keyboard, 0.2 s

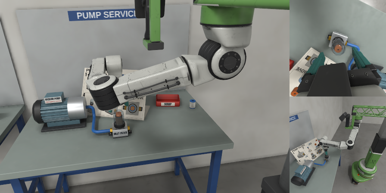R -149 493 966, 0 100 0, -78 0 -63, 90. Base. Camera 1508, -1 42 91, 100 3 0

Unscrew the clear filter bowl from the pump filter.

> a2 f32 e2 x14
